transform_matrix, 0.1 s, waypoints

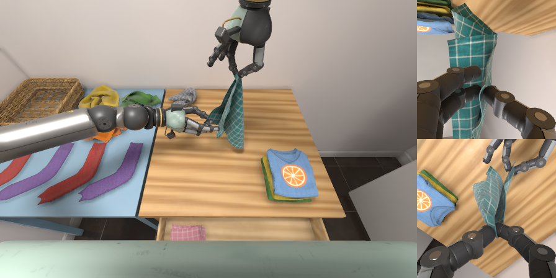R 523 -85 1183, 0 0 -100, 68 73 0, 0, tips 0 1 139, 23 90 139, 0 15 148, -23 89 139. L 530 5 1003, 26 -92 -30, 96 27 2, 0, tips 0 5 142, 23 -15 147, 0 -13 146, -23 -66 147. Base. Head 0 54. Camera 128 1 1445, 58 0 -82, 0 -100 0
right matrix: -0.733 0.680 -0.002 0.523 0.680 0.734 0.001 -0.085 0.003 -0.001 -1.000 1.183; gripper: 0.000; thumb: 0.000 0.001 0.139; index: 0.023 0.090 0.139; middle: 0.000 0.015 0.148; ring: -0.023 0.089 0.139
left matrix: -0.062 0.964 0.260 0.530 0.298 0.266 -0.917 0.005 -0.953 0.020 -0.303 1.003; gripper: 0.000; thumb: 0.000 0.005 0.142; index: 0.023 -0.015 0.147; middle: 0.000 -0.013 0.146; ring: -0.023 -0.066 0.147
base: 0.000 0.000 0.000
head: 0.001 0.950

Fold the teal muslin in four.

right matrix: -0.848 0.530 0.002 0.524 0.530 0.848 0.000 -0.087 -0.002 0.002 -1.000 1.183; thumb: 0.000 0.002 0.138; middle: 0.000 0.010 0.146
left matrix: -0.077 0.968 0.237 0.530 0.393 0.248 -0.886 0.019 -0.916 0.025 -0.399 1.010; thumb: 0.000 -0.001 0.139; middle: 0.000 -0.007 0.144; ring: -0.023 -0.064 0.147
head: 0.003 0.950
